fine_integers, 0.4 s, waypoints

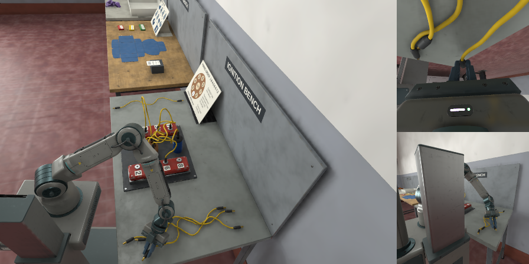R -133 -396 49, -54 35 -76, -55 -84 1, 14. Base. Camera -518 -511 1210, 70 -8 -71, -3 -100 9
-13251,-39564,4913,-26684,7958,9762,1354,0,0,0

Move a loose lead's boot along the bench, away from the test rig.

-13147,-39515,4531,-26705,7878,9746,33,-1,-5,1
